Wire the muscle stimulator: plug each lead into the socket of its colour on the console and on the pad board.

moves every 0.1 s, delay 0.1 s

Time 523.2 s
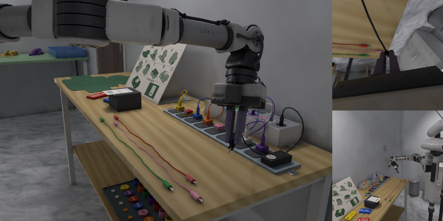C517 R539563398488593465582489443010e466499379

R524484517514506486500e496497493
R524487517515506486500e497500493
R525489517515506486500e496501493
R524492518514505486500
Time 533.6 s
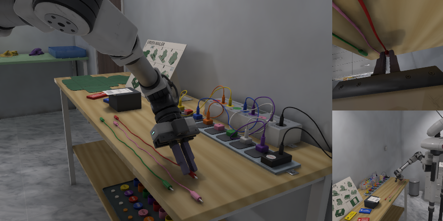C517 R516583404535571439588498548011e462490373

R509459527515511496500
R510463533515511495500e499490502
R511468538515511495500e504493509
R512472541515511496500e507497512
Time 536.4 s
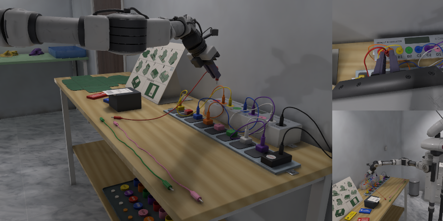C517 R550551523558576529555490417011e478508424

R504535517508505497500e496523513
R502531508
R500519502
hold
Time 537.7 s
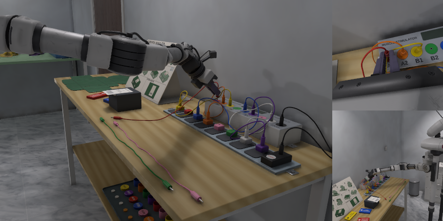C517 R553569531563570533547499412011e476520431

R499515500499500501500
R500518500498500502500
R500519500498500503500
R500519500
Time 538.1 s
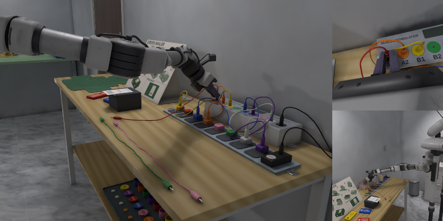C517 R552572531563570533547498412011e475522431

R500516500e500500504
R500508500499500502500
R500501500499500500500
R500499500
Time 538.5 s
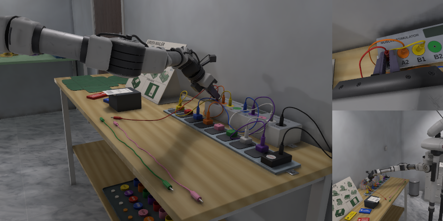C517 R552572531563570533547499412011e475522431

hold
R500499500500500500500
hold
R500500500
R500504500500500501500
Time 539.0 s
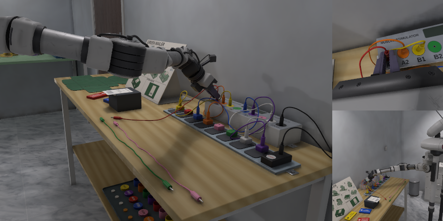C517 R552572531563570533547499412011e475522431

R500509500499500502500
R500514500498500502500
R500518500498500503500
R500519500
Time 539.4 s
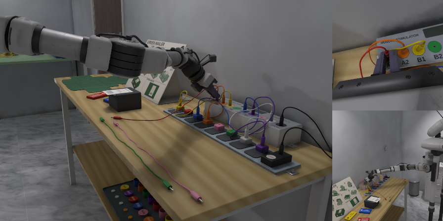C517 R552572531563570533547499412011e475522432

hold
R500519500
hold
R500519500
R500521500
R500522500497500504500
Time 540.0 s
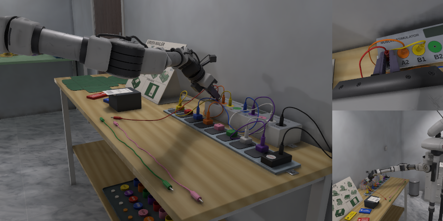C517 R552573531563570533547499412011e475522432

hold
hold
hold
hold
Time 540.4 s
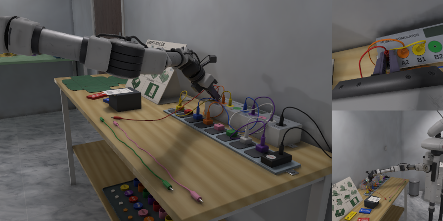C517 R553573531563570533548499412011e475523432

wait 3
R499511500
R499503500e501493503
R500501500
hold
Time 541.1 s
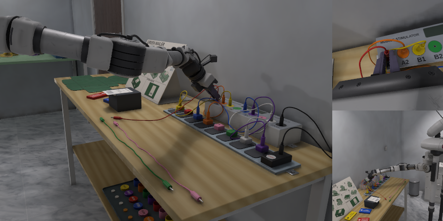C517 R553573531561573532548498412011e475521432

hold
hold
R499501500500500501510
R499501500500500501508
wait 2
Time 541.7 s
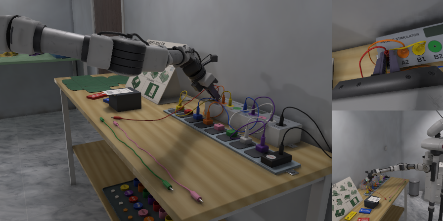C517 R552573531561573532547499412011e475521432

hold
hold
R501499500
R503495501500500499500
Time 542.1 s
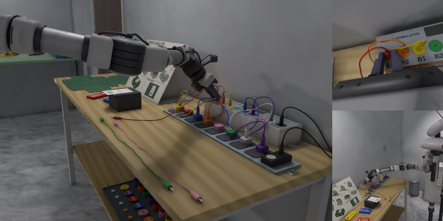C517 R552573531560573532548499412019e475521433

R504489502501500498500
R504486502501500497500
R504486502501500498500
R502491501501500499500
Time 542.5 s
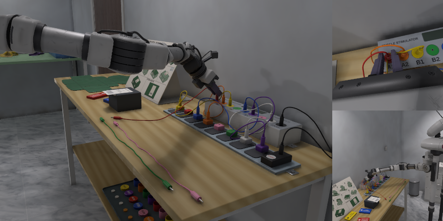C517 R554569532562571532548498412019e476520433

R501497501
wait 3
R500500500500500500489
hold
hold
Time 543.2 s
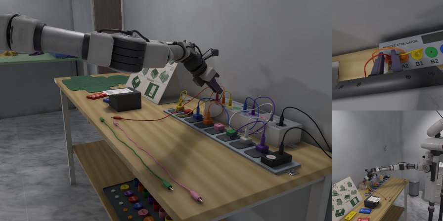C517 R554567532563571533548499412019e476519433

hold
R500501500
R500505500
R500510500499500501500
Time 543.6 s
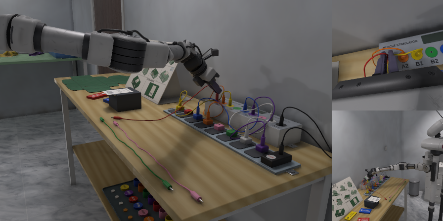C517 R554567532563571533548499412007e476519433

R500514500499501502500
R500516500499501503500
R500520500498500503500
R499522500
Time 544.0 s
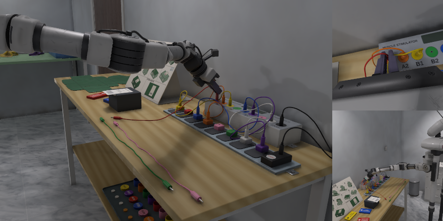C517 R554568532563571533547499412007e475520434

R499523500498500503500
R499522500
R499518500498500503500e500501504
R499513500498500502500e500499501
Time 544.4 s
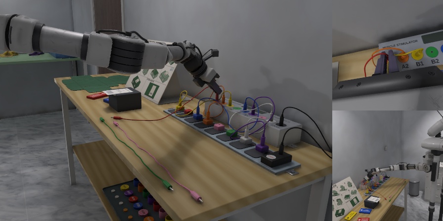C517 R554568532563571533547499412007e475520434

R499508500499500501500e500500499
R499505500e500500500
R499504500500500501500
hold
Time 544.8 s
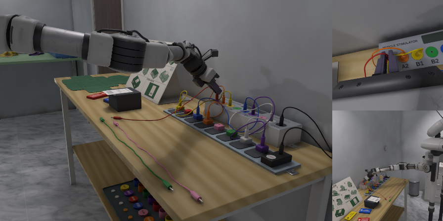C517 R554568532563570533547499412007e476519433

R500504500
hold
R500505500499500501500
R499508500
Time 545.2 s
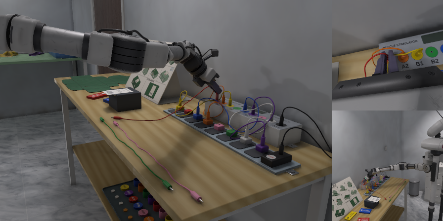C517 R554567532563570533547499412007e476519433

R499512500499500502500
R500516500498500503500
R500521500498500504500
R500525500497500504500
R499529500497500504500
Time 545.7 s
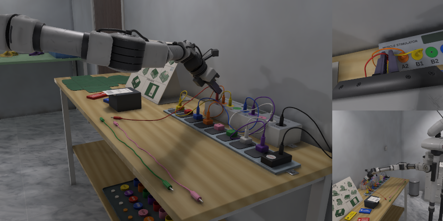C517 R554568532563571533547499412007e475519434

hold
hold
R499520500498500503500
R499514500499500502500
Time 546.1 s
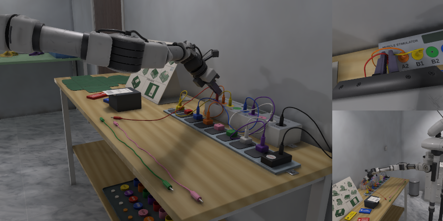C517 R554568532563571533547499412007e475520434

R499508500499500501500
R499503500500500501500e501497499
R499502500
R499502500499500501500
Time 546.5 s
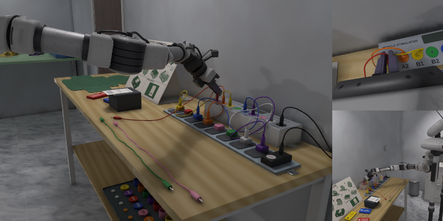C517 R554568532563570533547499412007e476519433

hold
hold
R499502500500500500515
hold
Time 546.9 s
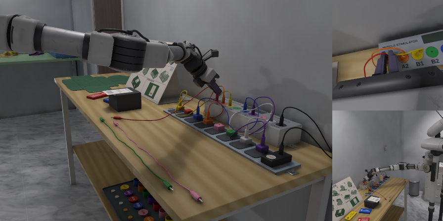C517 R554568532563571532547498412007e476519433

hold
hold
hold
hold
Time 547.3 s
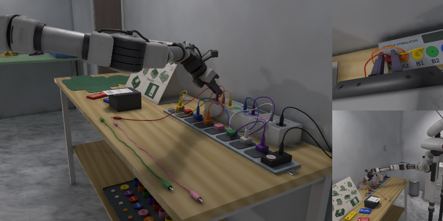C517 R554568532563570533547498412022e476519433

R497492498500500501500
R491478495500501502500
R485468493499502506500
R478468493499505512500
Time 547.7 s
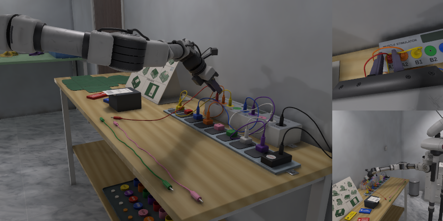C517 R553565531562571532547499412022e476517431

R471474493498507517500e503479501
R466483492498507519500e502483500
R463489492498507520500
R462495491498508520500
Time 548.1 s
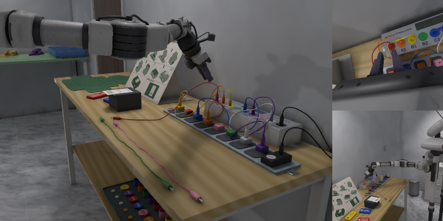C517 R541554529548583526539507408022e477510430

R460499493497508520500
R460501493497508519500e500500503
R461503493498508519500e500502501
R461505493498508520500e499507500
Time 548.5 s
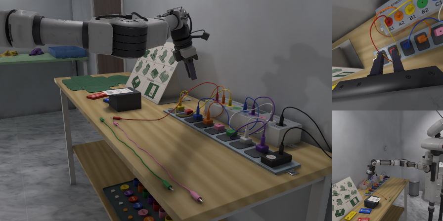C517 R523552525524595519523514404022e477510430

R461508493498507520500e499510500
R461509494498507520500e499510500
R462509494498508519500
R462510494498508519500
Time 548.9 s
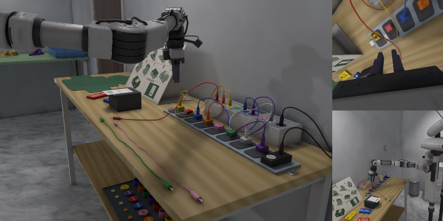C517 R509555523501599516511516402022e477513430

R462512494498507519500
R463513494498507520500
R463513494498508520500
R464514494498508519500e495522493
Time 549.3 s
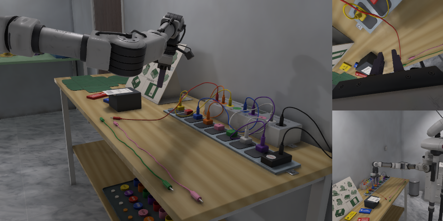C517 R491560520473595516493514401022e475523428

R464516494498507519500e494522492
R465517494498507519500
R466519495498507519500
R468521495499508519500
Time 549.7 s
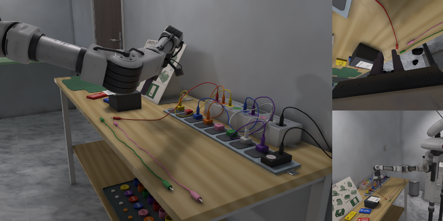C517 R476567518450585518479508403022e472534424

R471523495499507517500
R475523496499505513500
R483518498499503508500
R492509499
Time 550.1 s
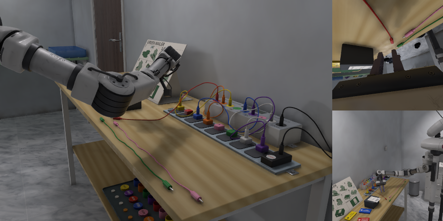C517 R466575517435573521470502405022e467544422

R498502500500500501500
R500500500
hold
R496505500500499500500
R488513499500498500500
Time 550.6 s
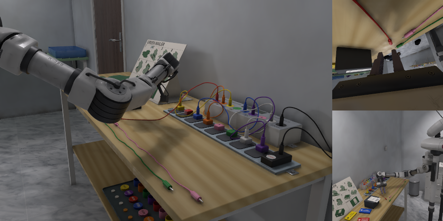C517 R463578516433571522469500405022e466546421

R481520500500496500500
R479524500500495500500e494509501
R482523501500496500500
R488519501500498500500
